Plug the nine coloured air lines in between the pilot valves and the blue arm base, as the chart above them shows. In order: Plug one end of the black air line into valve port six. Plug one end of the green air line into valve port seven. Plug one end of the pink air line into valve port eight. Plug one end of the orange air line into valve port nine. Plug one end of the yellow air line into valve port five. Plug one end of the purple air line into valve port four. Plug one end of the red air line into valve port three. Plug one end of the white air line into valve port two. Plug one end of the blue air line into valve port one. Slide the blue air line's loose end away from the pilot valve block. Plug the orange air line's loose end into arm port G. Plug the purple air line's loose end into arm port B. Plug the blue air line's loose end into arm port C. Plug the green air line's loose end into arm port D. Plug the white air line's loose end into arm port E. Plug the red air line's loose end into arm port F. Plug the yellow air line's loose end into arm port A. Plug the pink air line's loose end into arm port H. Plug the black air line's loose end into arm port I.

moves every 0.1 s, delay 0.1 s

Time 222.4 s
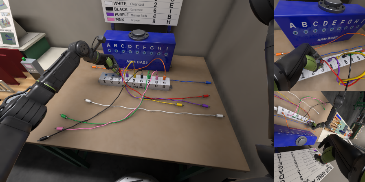C549 R520503390489559580432554451015t515526624i515568625m506544574r490540566l479539560e560504311 L479604384561576478489480403002t511470625i517450625m506455562r490457556l478458551e420576299 E492549

L499509497
L498515496
L498516496499500501500
L499518495t508467487
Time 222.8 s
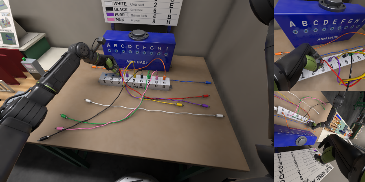C549 R520503390489559580431554451015t515526624i515568625m506544574r490540566l479539560e560504312 L478606384562576479489481402002t512470625i517450625m506455562r490457556l478458551e420577299 E492549

L501517494t506467487i506528485
L502514493
L502515492
L501516491
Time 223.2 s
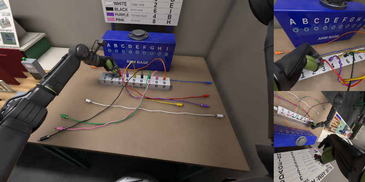C549 R520504390489559580432554451015t515526624i515568625m506544574r490540566l479539560e560505311 L478607384562576479490481402002t513469625i517449625m506455562r490457556l478458551e420578299 E492549

L500516492
L503513493t505476490i505525486
L505512495t504480492i505523488
L506512495t504479491i505524487
